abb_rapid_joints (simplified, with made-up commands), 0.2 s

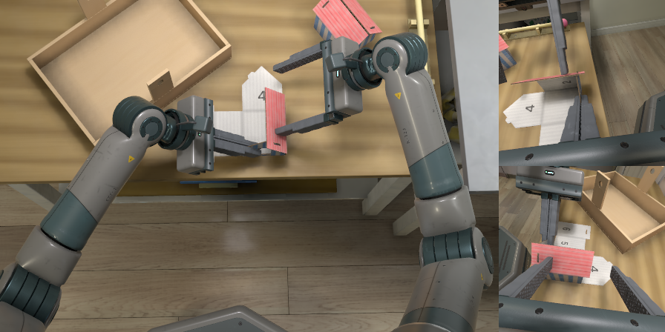R joints 19 31 -4 90 -107 91 -65, 596 -280 699, 16 67 -73, 97 -24 0, 113. L joints 36 1 -50 77 -115 73 -57, 527 -204 659, -17 -70 -70, -97 24 0, 1. Torso joints 637. Camera 194 -102 1893, 24 -7 -97, -26 -97 1
T_ROB_R: MoveAbsJ [19.3,30.6,-4.0,90.4,-107.4,91.5,-65.4], v10, fine, tool0;
T_ROB_R: g_MoveTo 113.3;
T_ROB_L: MoveAbsJ [35.5,1.0,-50.4,76.5,-114.6,72.6,-57.5], v10, fine, tool0;
T_ROB_L: g_MoveTo 0.7;
Set_torso [637.1];

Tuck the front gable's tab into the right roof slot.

T_ROB_R: MoveAbsJ [19.3,30.3,-4.3,90.4,-107.8,91.1,-65.4], v20, fine, tool0;
T_ROB_L: MoveAbsJ [35.5,0.9,-50.4,76.2,-114.5,72.5,-57.7], v20, fine, tool0;
T_ROB_L: g_MoveTo 0.0;
